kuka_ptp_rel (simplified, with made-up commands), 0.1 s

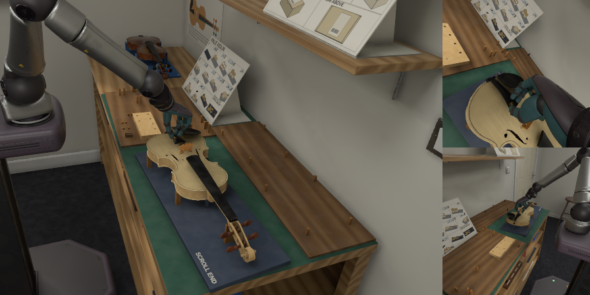R joints 71 37 52 113 5 20 -61, 487 -128 147, -1 0 -100, 90 43 -1, 13, tips 15 33 124, 23 60 125, 6 61 125, -10 40 66, -22 39 59. Torso joints 708. Base. Camera 150 -1195 775, 37 77 -52, 92 -39 8

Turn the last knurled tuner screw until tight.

PTP_REL {A1 -1.03, A2 3.64, A3 1.35, A4 -4.44, A5 -3.15, A6 8.23, A7 -6.45}
GRIP(12.9)
